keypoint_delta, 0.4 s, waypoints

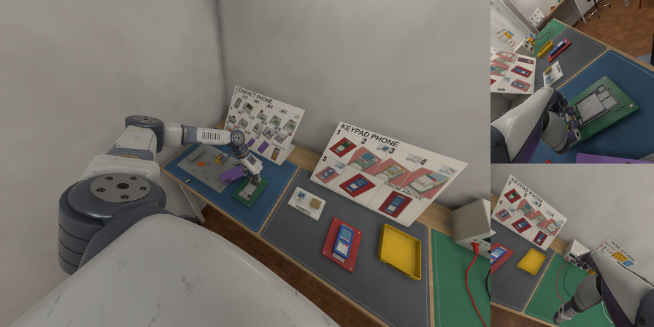R 554 273 -64, 0 100 0, 62 0 78, 96, tips 15 -12 123, 21 106 124, 4 106 125, -13 107 122, -28 104 102. L 31 653 449, 0 100 0, -83 0 56, 2, tips 18 -34 106, 18 -57 108, 7 -44 64, -10 -42 58, -22 -42 52. Head 39 50. Camera 1539, 0 77 64, 100 0 0

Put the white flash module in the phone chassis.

R500500501501500499501501499 L497514501504500495497500500t500496499i500504498m500500500r500500500l501501501
